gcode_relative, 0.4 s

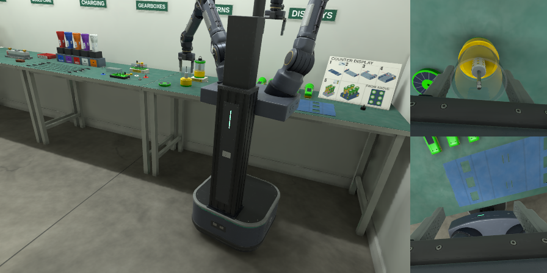R 373 55 1183, 0 0 -100, 0 -100 0, 110. L 269 605 891, 0 0 -100, 16 -99 0, 76. Base. Camera -1269 -478 1266, 78 45 -43, 52 -85 5

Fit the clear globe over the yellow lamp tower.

T2 G91 G1 X0.3 Y-0.2 Z-5.4 A0.0 B0.0 C0.0 S72.5
